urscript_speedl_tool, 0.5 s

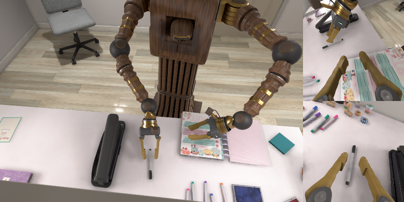R -18 796 349, 1 60 -80, -100 0 -2, 32. L 168 754 434, -81 59 9, 15 4 99, 32. Camera 851, -1 78 63, 100 2 0

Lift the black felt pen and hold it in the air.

speedl(in_tool([-0.045, 0.000, 0.032, 0.00, 0.00, 0.00]), a=5) # right
rq_move(173) # right
speedl(in_tool([0.000, 0.000, 0.000, 0.00, 0.00, 0.00]), a=5) # left
rq_move(173) # left
